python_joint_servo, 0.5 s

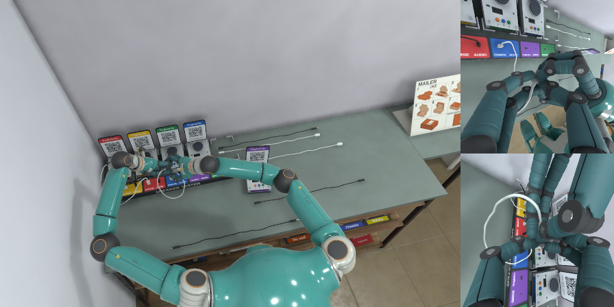R joints 105 15 -62 68 -118 46 -118, 595 271 243, 45 70 -55, 76 2 64, 4, tips 0 -4 128, 12 17 129, -12 17 130. L joints 83 78 -43 80 -64 78 -68, 587 278 262, 24 -58 -78, -10 -81 57, 0, tips 0 9 145, 12 -12 147, -12 4 143. Torso joints 439. Base. Camera -210 173 1388, 58 -12 -80, -22 -97 -1
right.servo_j([1.834, 0.254, -1.078, 1.187, -2.063, 0.797, -2.055])
right.gripper.move(0.004)
right.move_thumb(0.000, -0.004, 0.128)
right.move_index(0.012, 0.017, 0.129)
right.move_middle(-0.012, 0.017, 0.130)
left.servo_j([1.449, 1.356, -0.757, 1.405, -1.111, 1.366, -1.183])
left.gripper.move(0.000)
left.move_thumb(0.000, 0.009, 0.145)
left.move_index(0.012, -0.012, 0.147)
left.move_middle(-0.012, 0.004, 0.143)
torso.move(0.439)
base.move(0.000, 0.000, 0.000)

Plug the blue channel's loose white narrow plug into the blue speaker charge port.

right.servo_j([1.834, 0.254, -1.078, 1.188, -2.062, 0.797, -2.056])
right.gripper.move(0.013)
right.move_thumb(0.000, -0.010, 0.129)
right.move_index(0.012, 0.022, 0.130)
right.move_middle(-0.012, 0.022, 0.131)
left.move_thumb(0.000, -0.003, 0.138)
left.move_index(0.012, 0.002, 0.141)
left.move_middle(-0.012, 0.007, 0.141)
